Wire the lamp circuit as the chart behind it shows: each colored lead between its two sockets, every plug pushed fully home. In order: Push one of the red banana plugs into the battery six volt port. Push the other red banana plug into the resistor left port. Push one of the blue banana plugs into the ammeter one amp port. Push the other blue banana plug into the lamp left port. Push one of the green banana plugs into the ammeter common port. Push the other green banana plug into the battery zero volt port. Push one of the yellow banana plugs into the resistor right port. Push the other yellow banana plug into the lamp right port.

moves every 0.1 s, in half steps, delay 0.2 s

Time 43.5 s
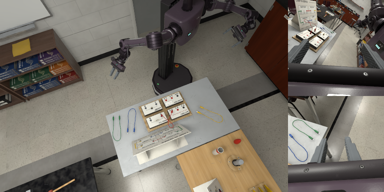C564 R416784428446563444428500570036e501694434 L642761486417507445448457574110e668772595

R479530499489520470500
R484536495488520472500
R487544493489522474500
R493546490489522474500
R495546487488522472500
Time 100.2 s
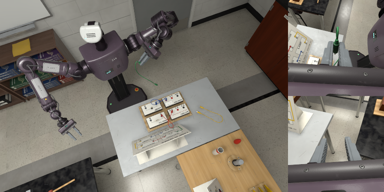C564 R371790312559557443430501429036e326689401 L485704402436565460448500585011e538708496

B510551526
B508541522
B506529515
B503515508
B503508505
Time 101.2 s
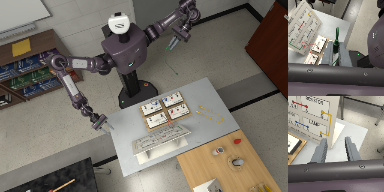C564 R428789322566557451440501420036e371689402 L528704426442565452437501577011e569708526

B518550528
B515542524
B511529517
B506515509
hold
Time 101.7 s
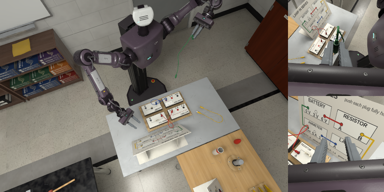C564 R473788332570558458448499414036e403689404 L564705447446564445429500570011e588708547

hold
hold
hold
hold
hold
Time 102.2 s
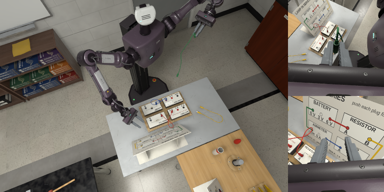C564 R474789332571557458449500414036e405689404 L563704448447565445428500570011e589708547

hold
hold
hold
hold
hold
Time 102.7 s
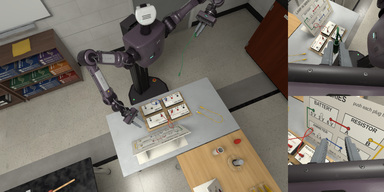C564 R475789332570558458449500414036e405689404 L564705448447564445428500570011e589708548

hold
hold
hold
hold
hold
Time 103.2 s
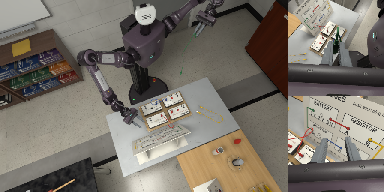C564 R475789332570557458449500414036e405689404 L564705448447564445428500570011e589708548

hold
hold
hold
hold
hold
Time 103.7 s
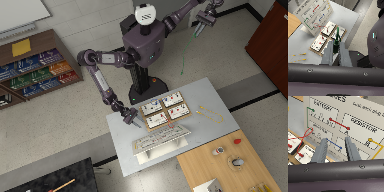C564 R475789332570557458449500414036e405689404 L564704448447564445428500570011e589708548

hold
hold
hold
hold
hold
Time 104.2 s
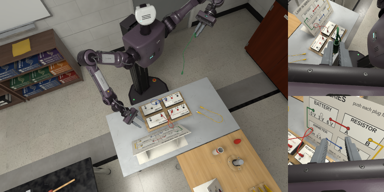C564 R475789332570557458449500414036e405689404 L564704448447564445428500570011e589708548

hold
hold
hold
hold
hold
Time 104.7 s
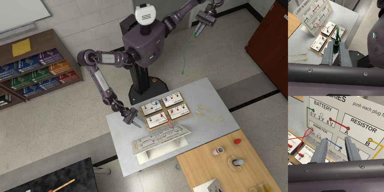C564 R475789332570557458449500414036e405689404 L564704448447564445428500570011e589708548

hold
hold
hold
hold
hold
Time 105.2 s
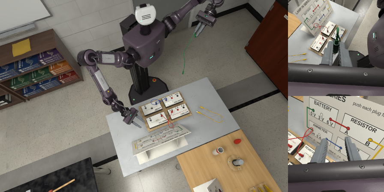C564 R475789332570557458449500414036e405689404 L564704448447564445428500570011e589708548

hold
hold
L524502494498496501500
L550508483498494501500
L570512475499492503500
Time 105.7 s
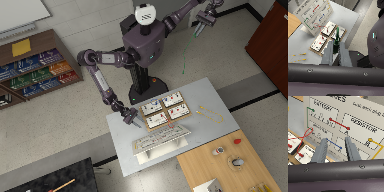C564 R475789332570557458449500414036e405689404 L565704448447564445428500569011e589708547

L583512469496490502500e497482486
L589514468496488502500e496480484
L592514468496486502500
L594516468496486502500
L594520468496488500500
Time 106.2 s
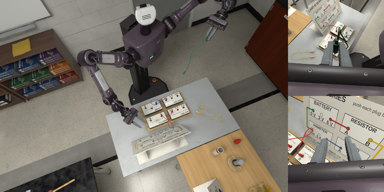C564 R475789332570558458449500414036e405689404 L586708439450562439422499563011e589704542

L591526467496488500500
L589532468496488502500
L583542469496488502500
L576554472496486502500
L563570479496486502500
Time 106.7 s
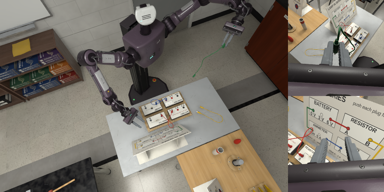C564 R475789332570558458449500414036e405689404 L612716430456559432416500554011e592703532

L548582484496488500500
L531592491496488500500
L518598495495488503500
L503598501495488503500
L493598504496488500500
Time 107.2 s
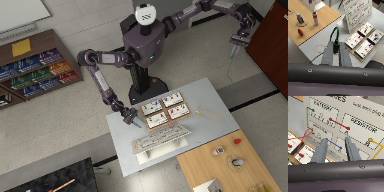C564 R475789332570558458449500414036e405689404 L626738424464556426410500544011e598717535

L483596502496488500500
L473596500496488502500
L462592500496488502500
L453588497496488502500
L444580495496488500500
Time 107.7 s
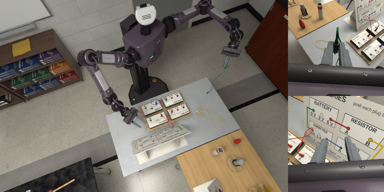C564 R475789333570557458449500414036e405689404 L622765424472553420406500533011e597732546

L436576493496488500500
L428570492496488502500
L423564490496488502500
L420558489496488500500
L416552489496490500500
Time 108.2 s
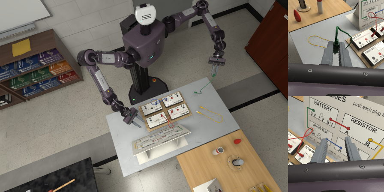C564 R475789333570558458449500414036e405689404 L605787421481550416402500522011e594739553

L413548489496490500500e508510489
L410544488496488500500e511508478
L410542488496488500500
L410544488496490502500
L412544487496490500500
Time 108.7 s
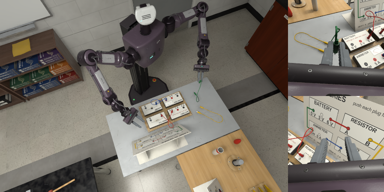C564 R475789332570558458449500414036e405689404 L582801418490547412401500511011e596743549

L413546489496488500500
L415550488496488500500
L418554488496488500500e513562417
L428558492496490500500
L443562494496490500500
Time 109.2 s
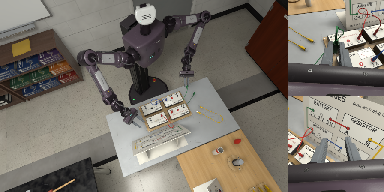C564 R475789332570558458449500414036e405689404 L558814413499544410400500501011e601756531

L462562497496490500500
L482556500497492499500
L495548503497494499500
L499538503497496499500
L501520502
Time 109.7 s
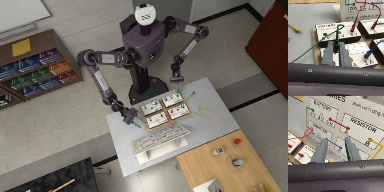C564 R475789332570558458449500414036e405689404 L547831412507541409400500492010e597773519

L501504502
hold
hold
hold
hold
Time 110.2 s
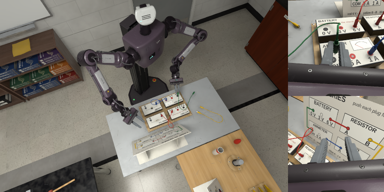C564 R475789332571557458449500414036e405689404 L547835412508541409400500491010e596775518

L502498504
hold
L501498502
hold
hold
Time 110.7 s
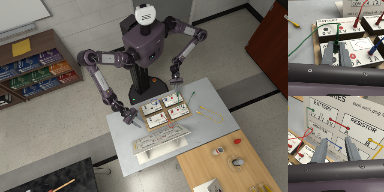C564 R475789332571557458449500414036e405689404 L547835412508541409400500491010e596774518

hold
L501512506496498500500
L503524510494500501500
L502524508494500501500
L500520504e495508491
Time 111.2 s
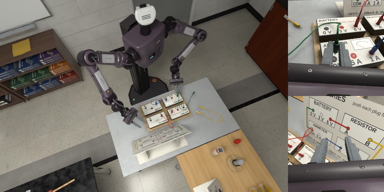C564 R475789332571557458449500414036e405689404 L548837412509539408400500491010e595776518

L499518503
L501514502
L499508503
hold
hold
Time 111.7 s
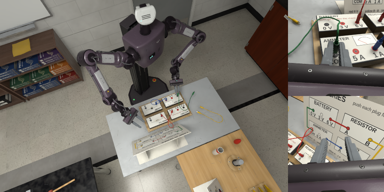C564 R475789332571557458449500414036e405689404 L548841413509537407400500490010e594778517

hold
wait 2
L497512504
L498522505e494514505
L498524505e490516512
L498522505e492512511
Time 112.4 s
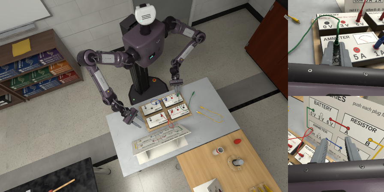C564 R475789332570557458449500414036e405689404 L548842413509536407400500490011e593780517

Le496506505
hold
L497512504
L499510503
L499504503
L499500503
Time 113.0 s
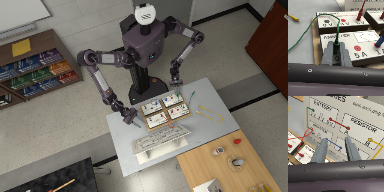C564 R475789332571557458449500414036e405689404 L548844413509536407400500490011e592781519

hold
hold
hold
hold
L499498503502500499525
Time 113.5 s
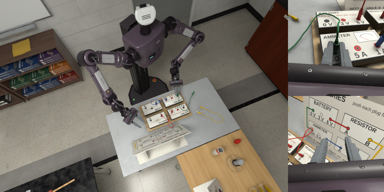C564 R475789332570557458449500414036e405689404 L548844413509537408400500490011e592781519

hold
hold
hold
hold
hold
L499500503
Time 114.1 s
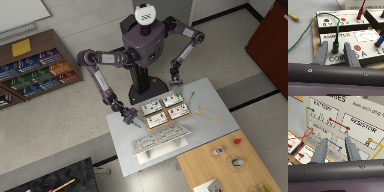C564 R475789332571557458449500414036e405689404 L548844413509538408400500490036e592781519

L498496514
L497490529
L499472528505504502500
L500450518513506503500
L505428511519508502500
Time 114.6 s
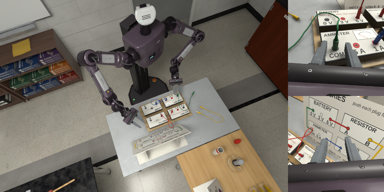C564 R475789332571557458449500414036e405689404 L547841417508540408400500492036e594778523

L507414510523512502500
L509414509525514501500e529400530
L512422510527512500500e527392509
L515426508529512499500e521386485
L524432508531514500500e512388476
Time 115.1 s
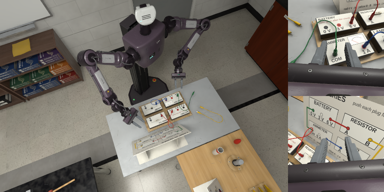C564 R475789332571557458449500414036e405690404 L549820419498558418400500502036e601754530

L530440507533514499500
L537450506536514495500
L540458504536514495500
L539468502536514495500
L540478500536514495500
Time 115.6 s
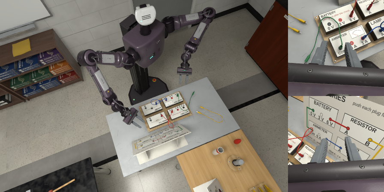C564 R475789332571557458449500414036e405690405 L557805420491579440401500515036e603731524

L540490500535514493500
L540502500534514492500
L540516500533516490500
L539526498533516490500
L538538499532514488500
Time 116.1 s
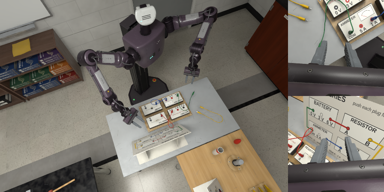C564 R475789332570558458449500414036e405689405 L569804419491595470404500529036e601721508

L536548500532514488500
L534562500532516488500e471498409
L531572500529516487500e468512406
L527580500528514484500e462528405
L521588502528514484500
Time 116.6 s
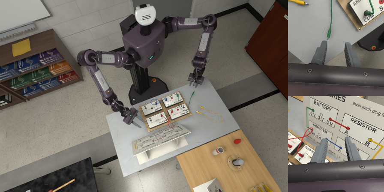C564 R475789332570557458449500414036e405689405 L578819418499600501410499543036e595721485

L515588503526514484500
L509580504522512486500
L505568504517508489500
L503550505510506493500
L502526504504504495500
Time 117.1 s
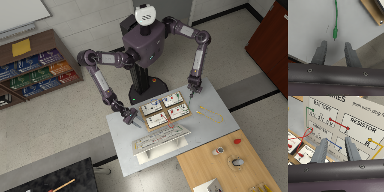C564 R475789332570558458449500414036e405689405 L582841418513596523415499552036e583733464

hold
hold
L505516509
L507534514
L508540516
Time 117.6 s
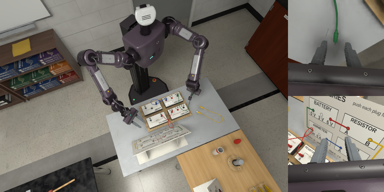C564 R475789332571557458449500414036e405689405 L583846419516596525416500554036e581737462

L508534512497498499500
L505530509
L502524508
L501520506
L502514504
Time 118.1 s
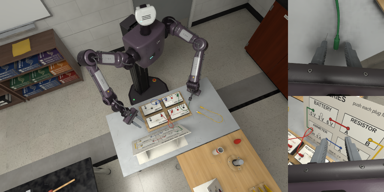C564 R475789332570557458449500414036e405689405 L584856422515596524415500553036e582742462

L500508504
hold
hold
hold
L501500502500500500464
hold
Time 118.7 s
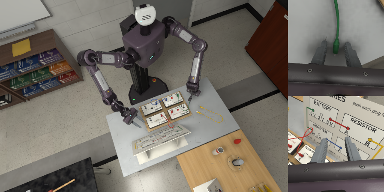C564 R475789332571557458449500414036e405689405 L585858422515596524415500553036e582744462

hold
hold
hold
hold
hold
hold
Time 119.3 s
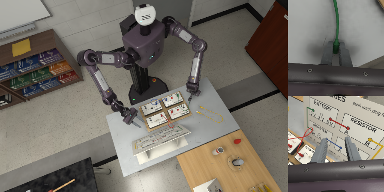C564 R475789332571557458449500414036e405689405 L585858422516596524415500553011e581744462

L499492503
L499482503
L501470502493500504500
L501460502481500512500
L501454497472498519500
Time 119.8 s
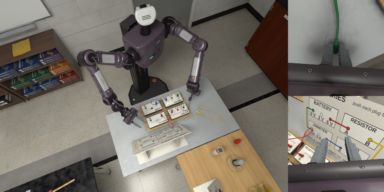C564 R475789332571558459449500414036e405689405 L585855422515596522415501553011e583741464

L503452492468498521500
L503454487467500519500
L502456481467500519500
L502458477468498521500
L501460475468498521500
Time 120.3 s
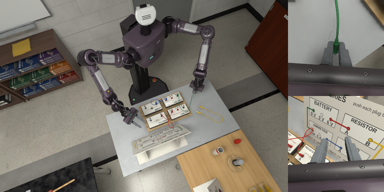C564 R475789332571557458449500414036e405689405 L585841417495599491415501552011e597733485

L501462475467500519500
L497466472467500519500e514504553
L493468470467498519500e510512546
L492472466469498518500
L486476464470500520500
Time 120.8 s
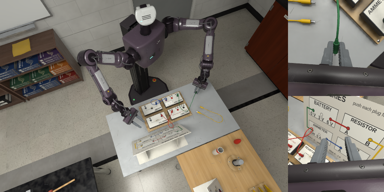C564 R475789332571557458449500414036e405690405 L585832410480591464414501551011e602734502

L483480464467500519500
L479484464467498519500
L475490464467498519500
L469496462467498519500
L460500462466498517500
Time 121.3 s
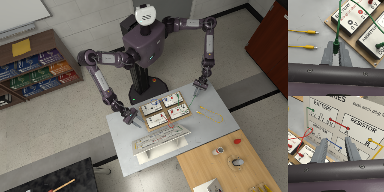C564 R475789332571557458449500414036e405690405 L579828398464569437413500550011e604743510

L454506463466498517500
L448512464467498519500
L444518466469500518500
L445520472472500515500
L451520480477498512500
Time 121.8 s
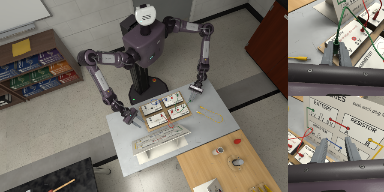C564 R475789332570558458449500414036e405690405 L567830388456544422413500549011e602759509

L459518485482498509500
L471512492489500505500
L486504498
hold
hold
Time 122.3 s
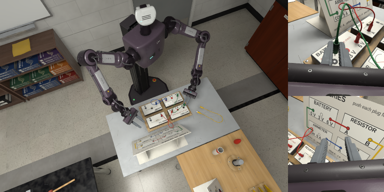C564 R475789332570557458449500414036e405690405 L558834384454529416413501549011e598769505

L500514504
L500528504
L497528504
L499520503
L499516503
L499514503
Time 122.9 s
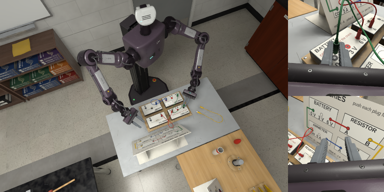C564 R475789332570558458449500414036e405690405 L558840385454529416413501549011e596772504

L499508503
hold
hold
L500514504
L500524504
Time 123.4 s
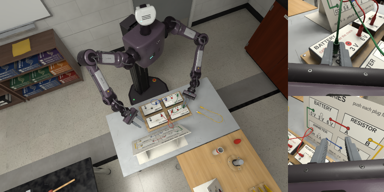C564 R475789332571557458449500414036e405690405 L558841385454529416413501549011e596774504

L500524504
L500522504
L500522504
hold
L499512503
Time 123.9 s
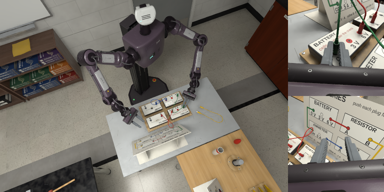C564 R475789332571557458449500414036e405690405 L558844385453527416413501549011e594776503

hold
L499506503
L499500503
hold
hold
hold
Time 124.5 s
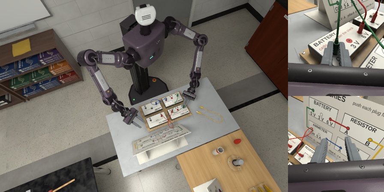C564 R475789332570558458449500414036e405690405 L558844385454529416413501549011e595775503

L499500503500500500525
hold
hold
hold
hold
hold
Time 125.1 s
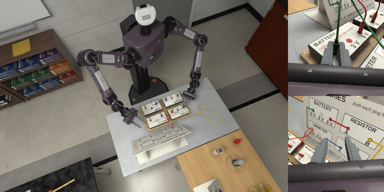C564 R475789332570557458449500414036e405690405 L558844385454529416413501549016e595775503

hold
hold
L503496510
L512492523e506486512
L515478528502500499500
L509456522505500497500
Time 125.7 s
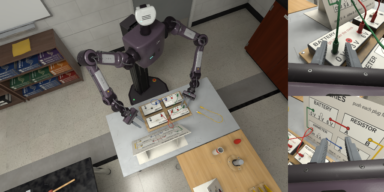C564 R475789332571557458449500414036e405689405 L558844386454529416413501549036e596774505

L507436514509500495500
L505416509509500495500
L501404506509500495500
L500400504509500495500
L501398502509500495500
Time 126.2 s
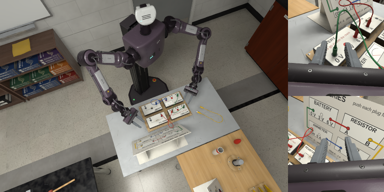C564 R475789332571557458449500414036e405689404 L561828390455536418412500548036e601760512

L500400500509502495500e510440506
L497398499509502495500e507440505
L497400499509500495500e505442502
L499402498511500495500
L497410499513500495500
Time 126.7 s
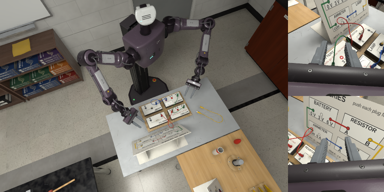C564 R475789332571557458449500414036e405689405 L561800390457545422413500548036e604743516

L497434499511500495500
L499470503
hold
hold
L501500502
